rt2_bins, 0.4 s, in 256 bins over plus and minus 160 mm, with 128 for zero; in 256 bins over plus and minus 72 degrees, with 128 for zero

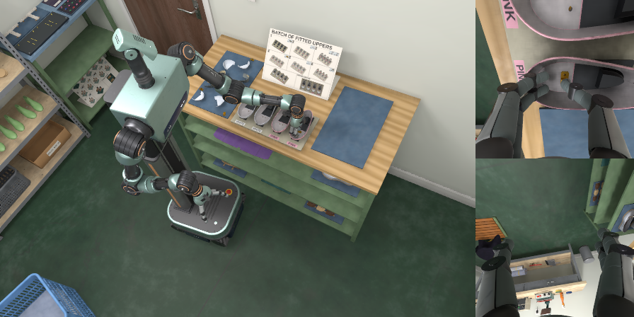R 361 -254 166, 37 0 -93, 26 96 10, 126, tips 0 -75 146, 12 74 147, -12 74 147. L 577 315 53, 0 -1 -100, 21 98 -1, 18, tips 0 18 145, 12 -17 147, -12 -17 147. Base. Camera 894 -737 1726, -29 41 -86, 92 36 -14

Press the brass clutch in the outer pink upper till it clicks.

0 128 128 128 128 128 128 0 128 128 128 128 128 128 128 128 128 124 129 111 128 128 128 219 128 128 128 128 128 128 128 128 128 128 128 128
